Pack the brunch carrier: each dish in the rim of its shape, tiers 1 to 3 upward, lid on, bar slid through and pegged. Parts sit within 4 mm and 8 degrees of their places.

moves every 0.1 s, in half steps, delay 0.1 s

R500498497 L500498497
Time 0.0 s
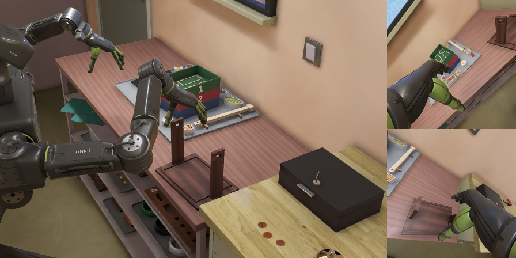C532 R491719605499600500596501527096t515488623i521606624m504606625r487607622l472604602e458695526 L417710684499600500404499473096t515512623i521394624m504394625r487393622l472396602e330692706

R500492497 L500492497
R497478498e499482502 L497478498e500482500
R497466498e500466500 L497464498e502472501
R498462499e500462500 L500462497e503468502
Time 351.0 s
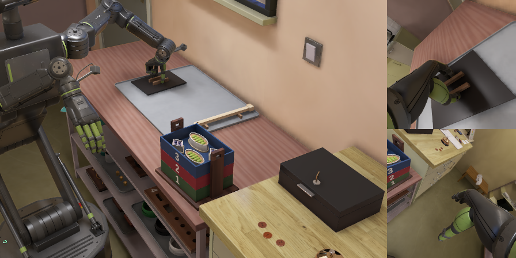C532 R421711566500600501564501423096t515488623i521606624m504606625r487607622l472604602e336688564 L458772787499600501557501418042t515484624i524427626m506427625r490460566l479461559e409687781

Lt502481497m500507498r500500497l501500497
Li499509499m499509498r500500497
Lr500500497l501500498
Lr500500497l500500498
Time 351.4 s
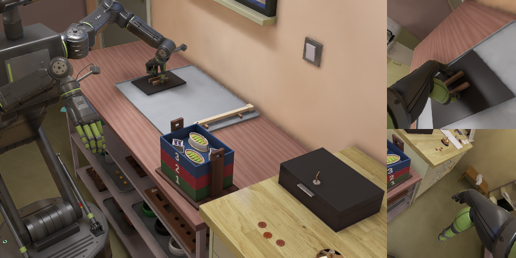C532 R421711566500600501564501423096t515488623i521606624m504606625r487607622l472604602e336688564 L458772787499600501557501418040t515482624i524427625m506427625r490460562l479461556e409687781

hold
L498498499i499509498r500499497l500500498
L500490497
L504480495500502500500r500499498l500499498
L512466487500508500500
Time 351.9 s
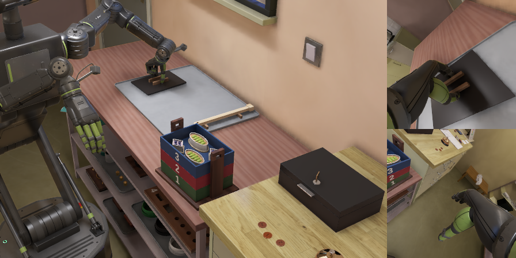C532 R421711566500600501564501423096t515488623i521606624m504606625r487607622l472604602e336688564 L458772787499600501557501418040t515482624i523427626m506427625r490460559l479460554e409687781

L522460474500514500500t501482496m500508497r500499498l500499498
L535460459500522500500e516500495
L550466445501530498500
L560474438500534497500r499498499l500499499
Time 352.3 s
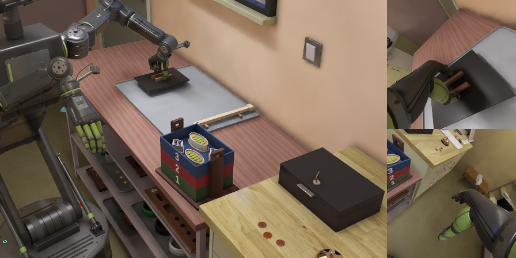C532 R421711566500600501564501423096t515488623i521606624m504606625r487607622l472604602e335688564 L463765782499600501548501412040t515482624i523427626m506427625r490459557l478459552e410686781

L561478433500536500500
L563478430500536500500
L565476428500534500500
L565476428498534499500
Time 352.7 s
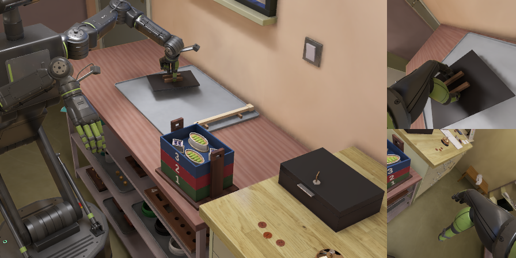C532 R421711566500600501564501423096t515488623i521606624m504606625r487607622l472604602e336688564 L478760767499600501522501403040t515482624i523427626m506427625r490457556l478458551e421686776

L563476427500534497500
L561476426501532498500
L561476426500532500500t500482496
L561476423498530499500
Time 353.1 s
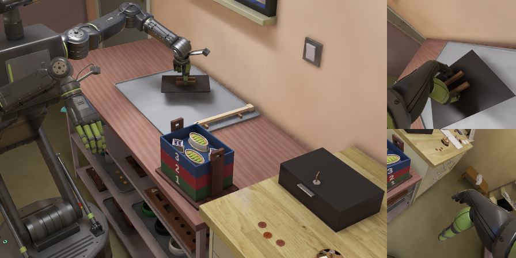C532 R421711566500600501564501423096t515488623i521606624m504606625r487607622l472604602e336688564 L492756751500600501497501400040t515482624i523427626m506427625r490457556l478458551e433688769

L560474425498530499500
L558474424500528497500
L555474421500528497500
L553472420500528500500
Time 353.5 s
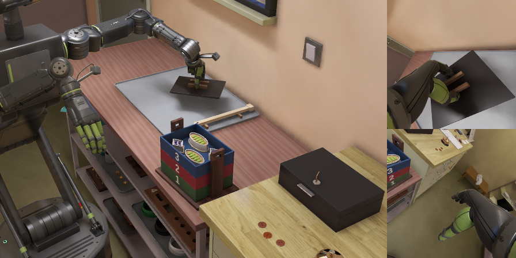C532 R421711566500600501564501423096t515488623i521606624m504606625r487607622l472604602e336688564 L507751734500600501474500403040t514482624i523427626m506427625r490457556l478458551e443692760

L550472420500526500500
L547472418500524497500e542510442
L544470416500524497500e539504439
L541470413498524499500e537498435
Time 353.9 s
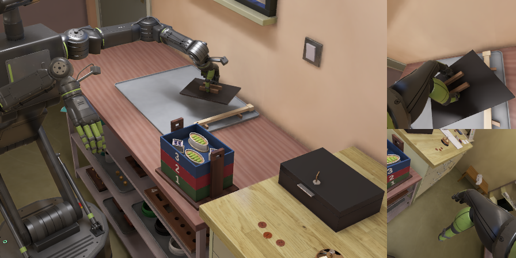C532 R421711566500600501564501423096t515488623i521606624m504606625r487607622l472604602e335688564 L519746716500600501455500411040t514482624i523427626m506427625r490457556l478458551e453695747

L536470413498522499500
L533468410500522497500
L527468408500520497500
L520468408500518500500
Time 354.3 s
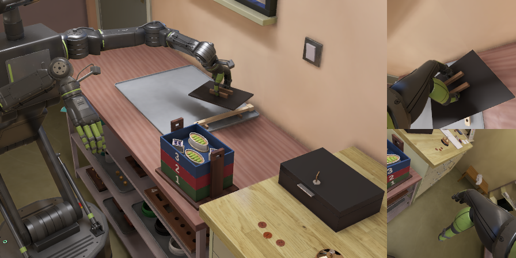C532 R421711566500600501564501423096t515488623i521606624m504606625r487607622l472604602e335688563 L528741697500600500440500420040t514482624i523427626m506427625r490457556l478458551e460695732

L514466406500518500500
L507466406500518497500
L499466406500516497500
L491466407498512499500
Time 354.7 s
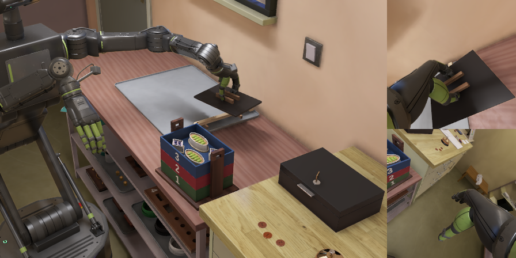C532 R421711566500600501564501423096t515488623i521606624m504606625r487607622l472604602e335688563 L533734676500600500430500429040t514482624i523427626m506427625r490457556l478458551e464694716

L483466408500512500500
L474466410500510500500e497480426
L469466410498510499500e495482429
L462466413498508499500e490480436
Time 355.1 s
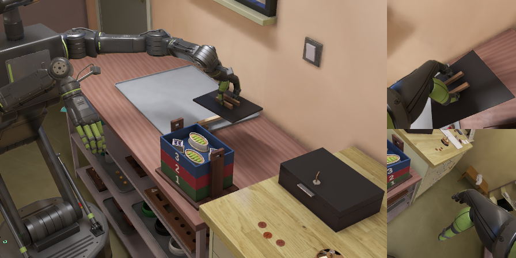C532 R421711566500600501564501423096t515488623i521606624m504606625r487607622l472604602e335688564 L530728655500600500423500436039t514482624i523427626m506427625r490457556l478458551e464691700

L455466415498506499500
L450468416498506499500
L446474418500504500500
L442476420500504500500
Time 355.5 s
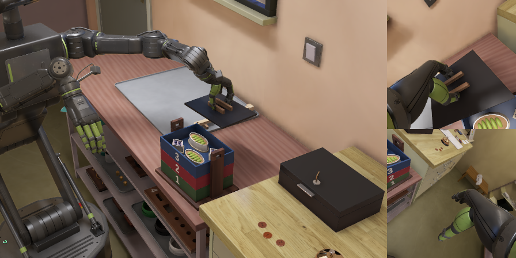C532 R421711566500600501564501423096t515488623i521606624m504606625r487607622l472604602e335688563 L521722635501600499420500440039t514482624i523427626m506427625r490457556l478458551e462687686

L438482422
L435488426500502500500
L431492428500502500500
L429496428
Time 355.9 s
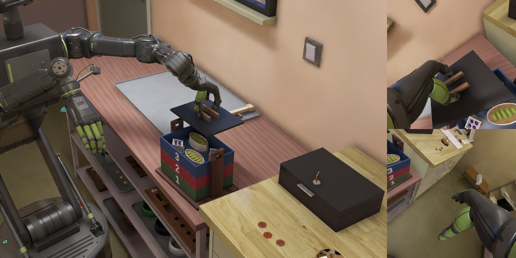C532 R421711566500600501564501423096t515488623i521606624m504606625r487607622l472604602e336688564 L509719617501600499419500442039t514482624i523427626m506427625r490457556l478458551e457685672

L427496427e458492435
L426496429e453490436
L426494431e447492437
L430502437500502500500
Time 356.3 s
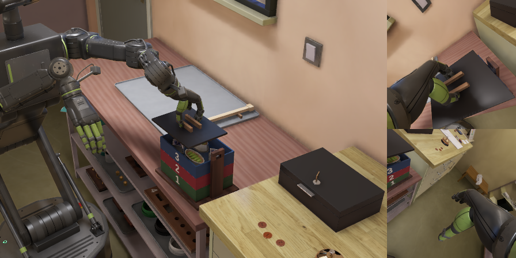C532 R421711566500600501564501423096t515488623i521606624m504606625r487607622l472604602e336688564 L494719601501600499419500442039t514482624i523427626m506427625r490457556l478458551e449684659

L435510443t502482497m500509497
L450526456
L466538472
L481544489
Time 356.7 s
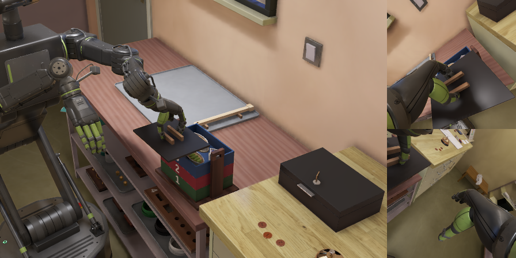C532 R421711565500600501564501423096t515488623i521606624m504606625r487607622l472604602e336688564 L480722588501600499418501443040t515482624i523427626m506427625r490457556l478458551e439685647

L492540497
L498526503
L498510503
hold
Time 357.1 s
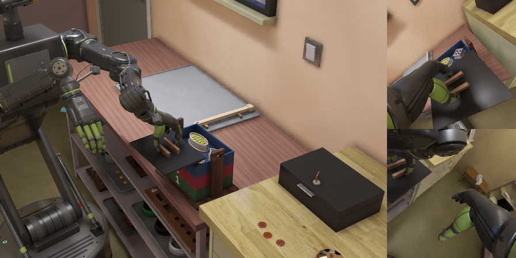C532 R421711565500600501564501423096t515488623i521606624m504606625r487607622l472604602e336688564 L478731586501600499418501443040t515482624i523427626m506427625r490457556l478458551e438690646

hold
hold
hold
hold
L497494508
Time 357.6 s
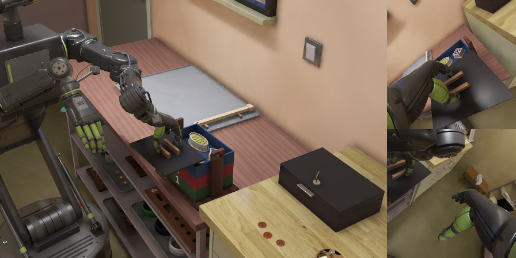C532 R421711565500600501564501423096t515488623i521606624m504606625r487607622l472604602e336688564 L478732586501600499418500443040t515482624i523427626m506427625r490457556l478458551e438691646

hold
L498496506
hold
hold
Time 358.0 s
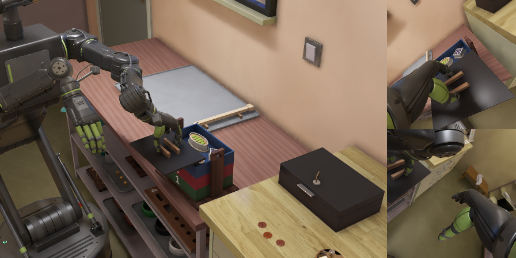C532 R421711565500600501564501423096t515488623i521606624m504606625r487607622l472604602e336688564 L478731586501600499418500443040t515482624i523427626m506427625r490457556l478458551e439691647

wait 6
L499496504
L502496507
L504496508
L506496509
L507496510
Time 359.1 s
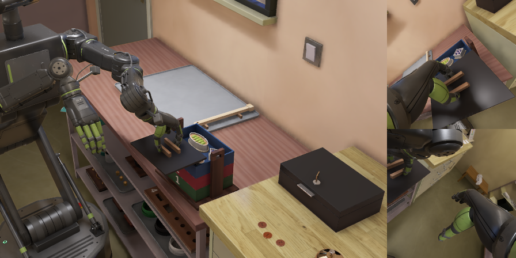C532 R421711565500600501564501423096t515488623i521606624m504606625r487607622l472604602e336688564 L479731587501600499418500443040t515482624i523427626m506427625r490457556l478458551e439691647

L507496510
L506496509
L504496508
L504496508
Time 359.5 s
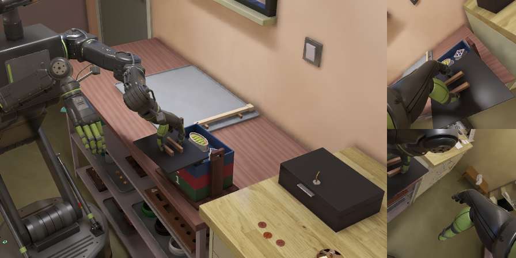C532 R421711565500600501564501423096t515488623i521606624m504606625r487607622l472604602e336688564 L481732589501600499418500443040t515482624i523427626m506427625r490457556l478458551e441691649

L504496508498500499500
L502494507
hold
L498496503
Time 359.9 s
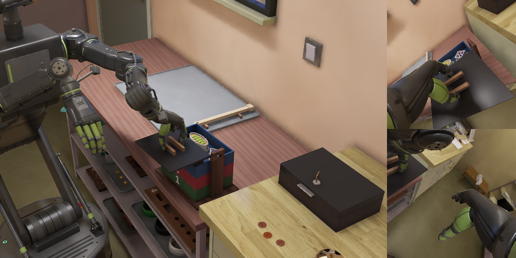C532 R421711565500600501564501423096t515488623i521606624m504606625r487607622l472604602e336688564 L482732590501600499418500443040t515482624i523427626m506427625r490457556l478458551e442691650

hold
hold
hold
L504496508
L511496513
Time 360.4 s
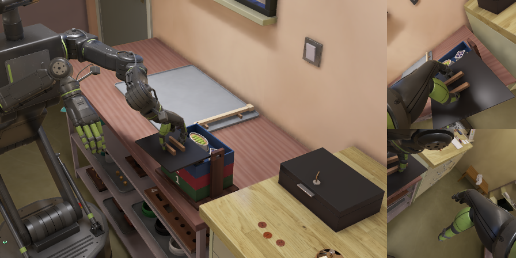C532 R421711565500600501564501423096t515488623i521606624m504606625r487607622l472604602e336688564 L482732590501600499418500443040t515482624i523427626m506427625r490457556l478458551e442691650

L525496520
L534496528
L539496531500502500500e518494523
L540498534e520494520
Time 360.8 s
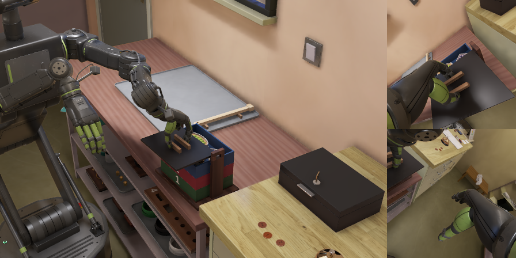C532 R421711565500600501564501423096t515488623i521606624m504606625r487607622l472604602e336688564 L488732593501600499418500443040t515482624i523427626m506427625r490457556l478458551e445692653

L540496534e517498517
L538498530e512498514
L533498526
L526494522501500498500
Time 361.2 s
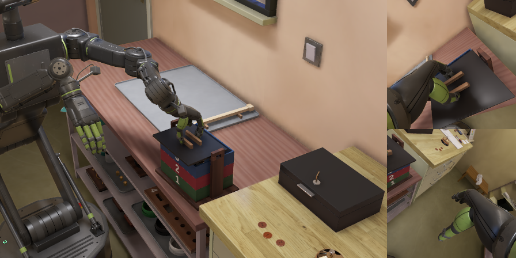C532 R421712566500600501564501423096t515488623i521606624m504606625r487607622l472604602e336688564 L497733600501600499417500444040t515482624i523427626m506427625r490457556l478458551e450691659

L515496516
L507496510
hold
hold
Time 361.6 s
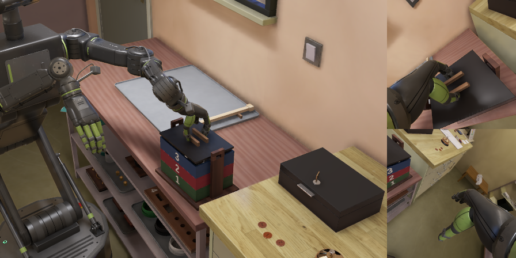C532 R421711566500600501564501423096t515488623i521606624m504606625r487607622l472604602e336688564 L502732604501600500417501444040t515482624i523427626m506427625r490457556l478458551e451691661

hold
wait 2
L496496499
hold
L494496501
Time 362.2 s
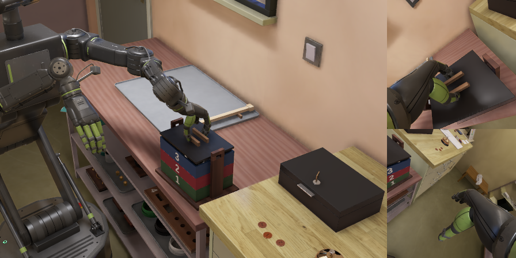C532 R421711566500600501564501423096t515488623i521606624m504606625r487607622l472604602e336688564 L502732603501600500417501444040t515482624i523427626m506427625r490457556l478458551e451691661

hold
hold
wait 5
L498498503
L500500503
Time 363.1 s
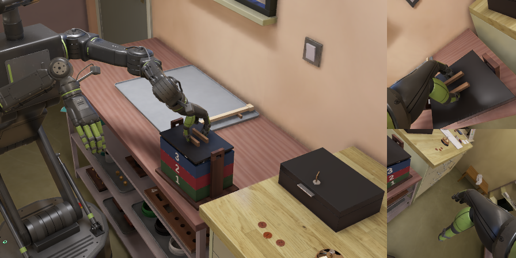C532 R421711566500600501564501423096t515488623i521606624m504606625r487607622l472604602e336688564 L501733603502600500417501444040t515482624i523427626m506427625r490457556l478458551e451691661

L499504502
L496506502
L496506502
L496504502
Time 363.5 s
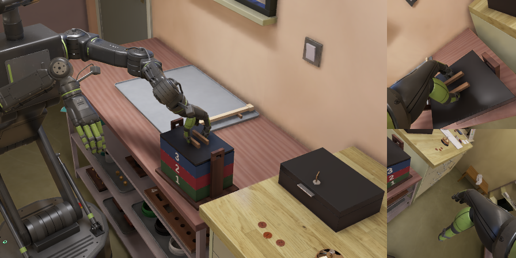C532 R421711566500600501564501423096t515488623i521606624m504606625r487607622l472604602e336688564 L502735603502600500417501444040t515482624i523427626m506427625r490457556l478458551e451692661

hold
hold
L496496502499500502500
hold
hold
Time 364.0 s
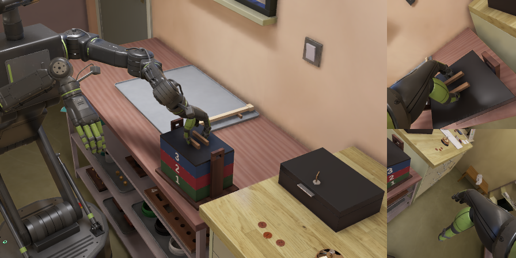C532 R421711566500600501564501423096t515488623i521606624m504606625r487607622l472604602e336688564 L502735603501600499417501444040t515482624i523427626m506427625r490457556l478458551e451692661

L496496499
Li500508498
L495496496
hold
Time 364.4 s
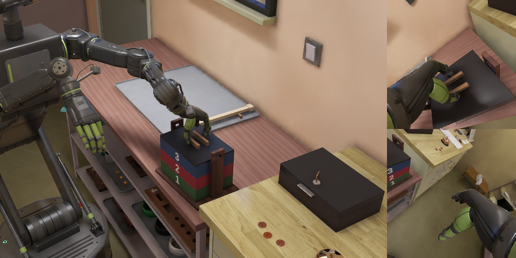C532 R421711566500600501564501423096t515488623i521606624m504606625r487607622l472604602e336688564 L502735603501600499417500444040t515482624i524427625m506427625r490457556l478458551e451692661

hold
hold
L496498502t500491499i500504499m500505499
Lt500501500i500501500m500501500
Lt500502500i500498500m500498500
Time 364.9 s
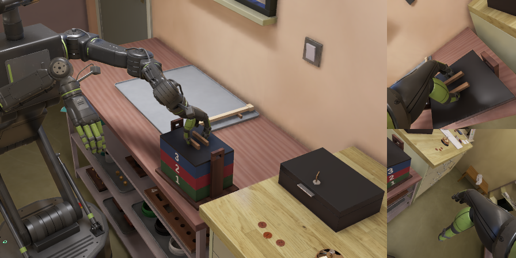C532 R421711566500600501564501423096t515488623i521606624m504606625r487607622l472604602e336688564 L502735603501600499417500444040t515482624i524427625m506427625r490457556l478458551e451692660

Lt500504500i500496500m500496500
Lt500505500i500493500m500493500r500501502l500501501
Lt500504500i500494500m500493500r500503503l501503503
Lt500502500m500493500r500502506l501502505
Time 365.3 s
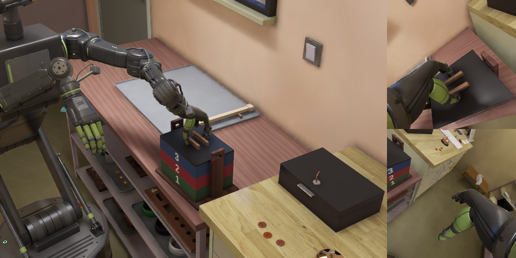C532 R421711566500600501564501423096t515488623i521606624m504606625r487607622l472604602e336688564 L501735603501600499417500444050t515487625i524421625m506422625r490458557l478459551e451692660

Lm500495500r500501504
L499494502r500500503l500500502
L499488502t500499500r500500502l500499503
L496472502m500501500r500500502
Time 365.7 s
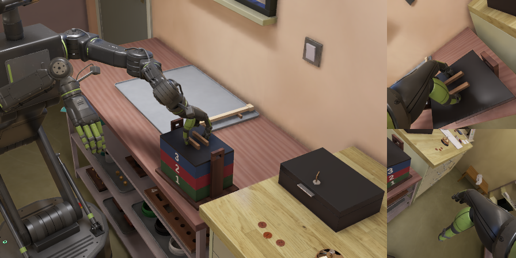C532 R421711566500600501564501423096t515488623i521606624m504606625r487607622l472604602e336688564 L502735603501600499417500444055t515488624i524419625m506416625r490459562l478461556e451692660

L496454502m500503500r500500502
L498448503r500500502l500500502
L496456502r500500502
L497472500r500500502
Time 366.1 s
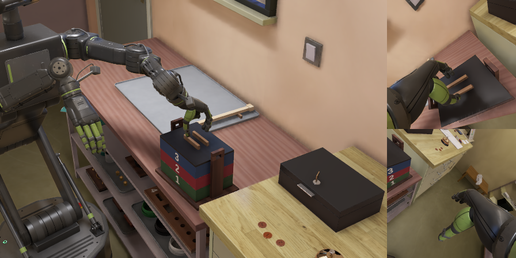C532 R421711566500600501564501423096t515488623i521606624m504606625r487607622l472604602e336688564 L502726603501600499417500444053t515487624i524419625m506419625r490460564l478460559e450688660

L499488502l501501501
hold
L498498503
hold
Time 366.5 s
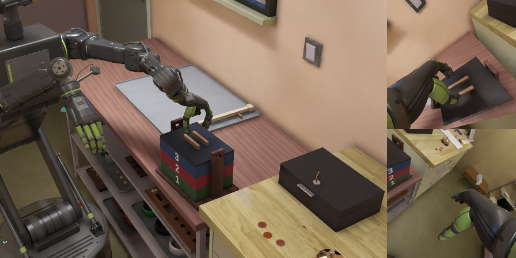C532 R421711565500600501564501423096t515488623i521606624m504606625r487607622l472604602e336688564 L502724603501600499417500444053t515487624i524419625m506419625r490460566l479461560e449686659

L499498509498502499500t500489500i500512500m500511500
L506502519498504499500t500497500i499502500m500501500
L517506537500510500500t501491499i499504500m500504500r500500498l500500498
L525512558500516500500t500496500i500505500m500505500r500500501l500500499
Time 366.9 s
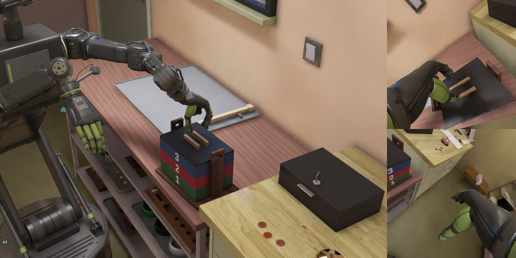C532 R421711565500600501564501423096t515488623i521606624m504606625r487607622l472604602e336688564 L503724605501600499416500446042t515481625i524425626m506424625r490460566l479461560e451687662

L533516576500520500500t500496500i500505500m500505500r500500501l501500500e547512596
L538518590498526499500t500497500i500505500m500505500l500500501
L541520597498528499500t500497500
L540520598499528502500t501491498i500505499m500504499r500500498l500500498
